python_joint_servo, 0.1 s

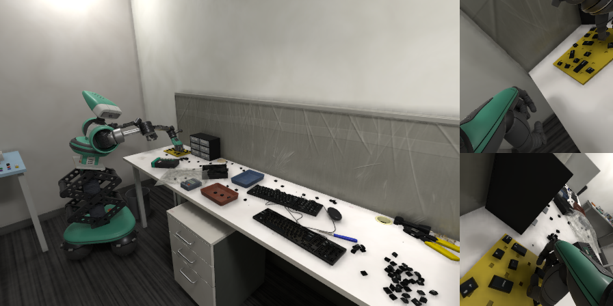R joints 120 10 -120 57 85 -94 126, 679 -157 20, 1 1 -100, 14 -99 -1, 9, tips 18 30 106, 18 65 107, 7 43 75, -10 40 66, -21 39 59. L joints 85 55 -61 124 50 -88 62, 547 156 80, 0 -1 -100, -100 -2 0, 10, tips 18 -29 107, 18 -65 108, 7 -43 74, -10 -40 66, -21 -39 60. Torso joints 108. Base. Camera -149 -2038 702, 56 76 -33, 80 -60 -1
right.servo_j([2.091, 0.169, -2.095, 0.998, 1.484, -1.643, 2.200])
right.gripper.move(0.009)
right.move_thumb(0.018, 0.030, 0.106)
right.move_index(0.018, 0.065, 0.107)
right.move_middle(0.007, 0.043, 0.075)
right.move_ring(-0.010, 0.040, 0.066)
right.move_little(-0.021, 0.039, 0.059)
left.servo_j([1.479, 0.955, -1.059, 2.162, 0.880, -1.538, 1.087])
left.gripper.move(0.010)
left.move_thumb(0.018, -0.029, 0.107)
left.move_index(0.018, -0.065, 0.108)
left.move_middle(0.007, -0.043, 0.074)
left.move_ring(-0.010, -0.040, 0.066)
left.move_little(-0.021, -0.039, 0.060)
torso.move(0.108)
base.move(0.000, 0.000, 0.000)

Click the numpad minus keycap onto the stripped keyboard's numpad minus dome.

right.servo_j([2.104, 0.193, -2.097, 1.047, 1.461, -1.612, 2.165])
right.move_index(0.018, 0.065, 0.108)
right.move_little(-0.021, 0.039, 0.060)
left.servo_j([1.476, 0.956, -1.056, 2.161, 0.895, -1.511, 1.043])
left.move_index(0.018, -0.064, 0.108)
left.move_middle(0.007, -0.044, 0.073)
left.move_ring(-0.010, -0.040, 0.065)
